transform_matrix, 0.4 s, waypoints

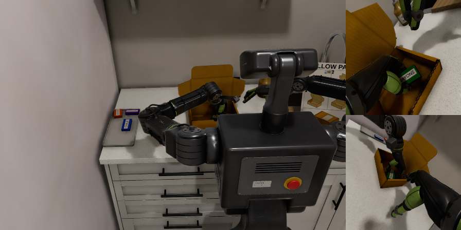R 480 -100 1031, 14 21 -97, 57 78 25, 96, tips 15 -12 123, 21 106 124, 4 106 125, -13 107 122, -28 104 102. L 540 50 941, 0 1 -100, -89 46 1, 40, tips 16 -18 124, 24 -73 126, 6 -73 125, -10 -43 56, -22 -42 51. Base. Camera -603 257 1744, 82 2 -56, 0 -100 -4
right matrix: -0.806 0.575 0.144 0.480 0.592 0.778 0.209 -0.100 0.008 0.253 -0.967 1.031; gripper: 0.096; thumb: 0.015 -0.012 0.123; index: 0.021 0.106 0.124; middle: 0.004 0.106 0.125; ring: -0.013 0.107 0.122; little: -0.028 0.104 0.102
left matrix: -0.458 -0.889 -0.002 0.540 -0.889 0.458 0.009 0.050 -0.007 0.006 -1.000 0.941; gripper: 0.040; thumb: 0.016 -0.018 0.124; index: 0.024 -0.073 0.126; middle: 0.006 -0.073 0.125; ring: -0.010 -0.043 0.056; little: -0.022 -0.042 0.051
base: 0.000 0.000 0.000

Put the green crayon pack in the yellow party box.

right matrix: -0.806 0.575 0.143 0.480 0.592 0.778 0.210 -0.100 0.009 0.254 -0.967 1.031; index: 0.021 0.105 0.124; middle: 0.004 0.107 0.125; little: -0.028 0.105 0.102
left matrix: -0.457 -0.889 0.000 0.540 -0.889 0.457 0.009 0.050 -0.008 0.004 -1.000 0.932; gripper: 0.045; thumb: 0.016 -0.014 0.125; index: 0.024 -0.077 0.126; middle: 0.006 -0.076 0.125
